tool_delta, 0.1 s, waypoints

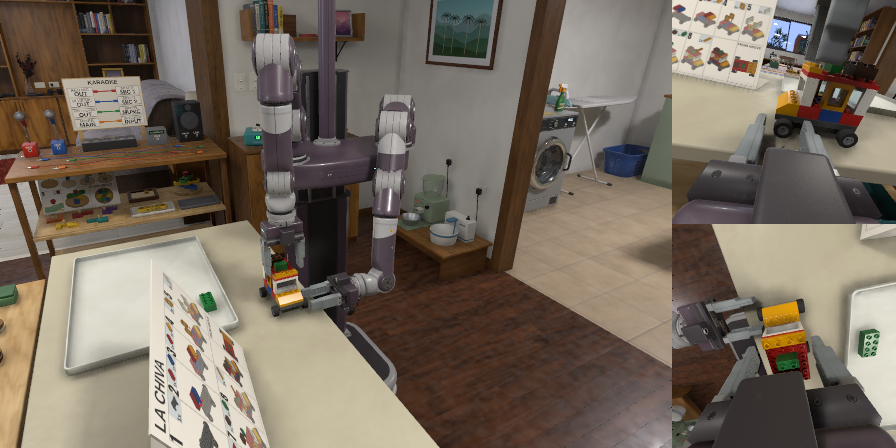R -129 541 952, 0 100 0, -89 0 -45, 76. L -64 640 947, -89 -1 -46, -46 1 89, 50. Base. Camera 662, 0 41 91, 100 -1 0

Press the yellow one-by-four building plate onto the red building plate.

R500500418500500500501 L510500440500500501500 B500500500
